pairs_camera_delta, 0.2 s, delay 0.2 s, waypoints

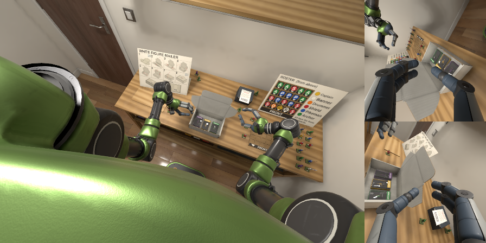R 358 -47 812, -55 -61 58, 44 -80 -42, 25, tips 0 -21 145, 12 21 146, -12 20 146. L 47 -56 883, 85 42 30, -49 45 75, 25, tips 0 20 144, 12 -22 146, -12 -22 146. Base. Head 22 67. Camera 999, 0 -39 -92

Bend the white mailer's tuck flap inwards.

R: position x=-6 y=-38 z=+25 rotation rx=-9.5 ry=-12.0 rz=+9.3 grip=+1 thumb thumb_x=+0 thumb_y=-1 thumb_z=+0 index index_x=+0 index_y=+1 index_z=+0 middle middle_x=+0 middle_y=+1 middle_z=+0 | L: position x=+16 y=-98 z=+6 rotation rx=-32.1 ry=-7.4 rz=-31.6 grip=-1 thumb thumb_x=+0 thumb_y=+2 thumb_z=+1 index index_x=+0 index_y=+1 index_z=+0 middle middle_x=+0 middle_y=+1 middle_z=+1 | base forward=+0 left=+1 turn_left=+0.0 | head pan=-0.3 tilt=-0.2
